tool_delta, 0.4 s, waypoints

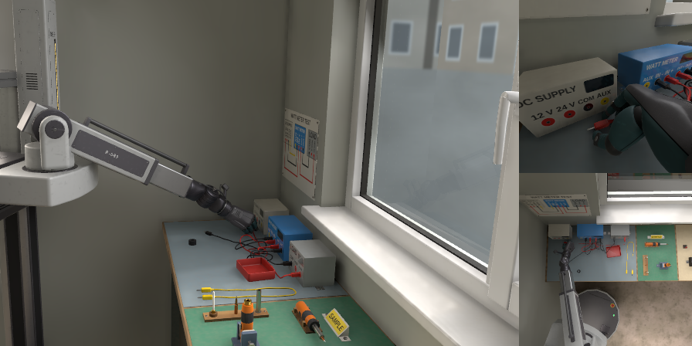R -7 664 2005, 32 75 58, 88 0 -48, 11, tips 16 24 122, 15 64 122, 6 36 87, -8 31 78, -19 32 70. Base. Camera 678, 1 22 98, 100 -4 0

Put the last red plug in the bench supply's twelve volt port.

R500501501500500500489t499507500i501495499m500500500r500499499l500500500 B500500500
